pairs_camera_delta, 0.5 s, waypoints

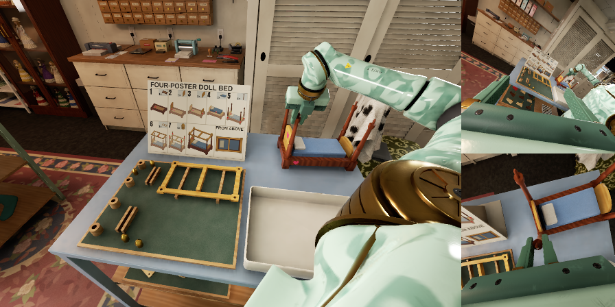R 221 -111 642, 4 48 87, 99 8 -8, 17. L -479 262 -40, 21 -52 83, 92 -18 -34, 110. Base. Head -48 40. Camera 544, 0 -77 -64

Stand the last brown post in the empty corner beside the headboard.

R: position x=+0 y=+8 z=+7 rotation rx=-0.1 ry=+0.0 rz=+0.0 grip=-17 | L: position x=+0 y=+0 z=+0 | base forward=+0 left=+0 turn_left=+0.0
